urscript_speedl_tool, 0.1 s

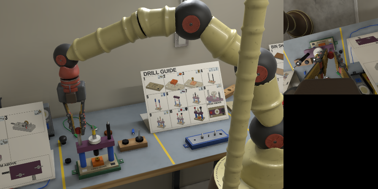R -252 564 877, 1 100 0, -99 1 -14, 21. Base. Camera 765, -1 44 90, 100 3 0

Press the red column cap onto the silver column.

speedl(in_tool([0.000, 0.000, 0.000, 0.00, 0.00, 0.00]), a=5)
rq_move(193)
set_base([0.000, 0.000, 0.00])
